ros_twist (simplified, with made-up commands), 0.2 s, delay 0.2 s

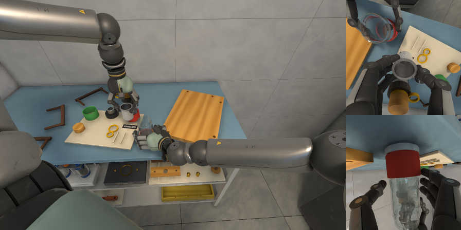R 450 358 875, 35 85 -40, -93 38 0, 75, tips 0 -48 145, 23 45 146, 0 45 146, -23 45 146. L 460 460 970, 1 0 -100, -68 74 -1, 42, tips 0 33 145, 23 -17 146, 0 -27 146, -23 -14 147. Base. Camera 126 45 1384, 64 36 -68, 49 -87 0

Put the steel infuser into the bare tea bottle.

right_twist: {linear: {x: -0.001, y: 0.000, z: 0.002}, angular: {x: 0.00, y: 0.00, z: 0.00}}
right_gripper: {position: 0.064}
right_thumb: {thumb_x: 0.000, thumb_y: 0.008, thumb_z: 0.000}
right_index: {index_x: 0.000, index_y: 0.014, index_z: 0.000}
right_middle: {middle_x: 0.000, middle_y: -0.013, middle_z: 0.000}
right_ring: {ring_x: 0.000, ring_y: -0.013, ring_z: 0.000}
left_twist: {linear: {x: -0.016, y: -0.203, z: 0.116}, angular: {x: -0.10, y: -0.08, z: 0.00}}
left_gripper: {position: 0.027}
left_thumb: {thumb_x: 0.000, thumb_y: 0.000, thumb_z: 0.000}
left_index: {index_x: 0.000, index_y: 0.005, index_z: 0.001}
left_middle: {middle_x: 0.000, middle_y: 0.000, middle_z: 0.000}
left_ring: {ring_x: 0.000, ring_y: 0.000, ring_z: 0.000}
cmd_vel: {linear: {x: 0.000, y: 0.000}, angular: {z: 0.00}}
